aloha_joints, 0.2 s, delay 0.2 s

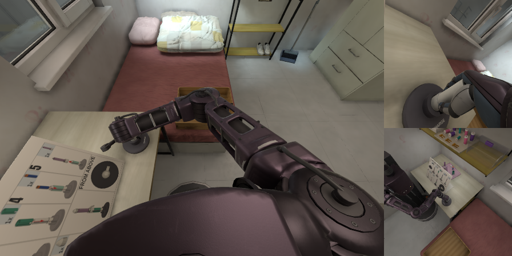R joints 70 -5 -99 91 32 -75 83, 428 206 841, 2 2 -100, 92 40 3, 21, tips 13 23 104, 17 57 105, 3 57 105, -10 51 102, -24 52 92. Torso joints 651. Base. Camera 114 -15 1356, 49 -10 -87, -20 -98 0
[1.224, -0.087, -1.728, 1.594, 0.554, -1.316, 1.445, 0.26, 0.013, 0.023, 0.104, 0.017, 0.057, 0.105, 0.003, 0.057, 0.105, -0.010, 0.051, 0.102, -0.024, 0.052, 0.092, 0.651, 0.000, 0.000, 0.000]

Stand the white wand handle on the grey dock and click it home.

[1.144, -0.088, -1.699, 1.548, 0.496, -1.308, 1.393, 0.08, 0.014, 0.041, 0.099, 0.017, 0.048, 0.103, 0.003, 0.051, 0.104, -0.010, 0.052, 0.102, -0.023, 0.052, 0.092, 0.652, 0.000, 0.000, 0.000]
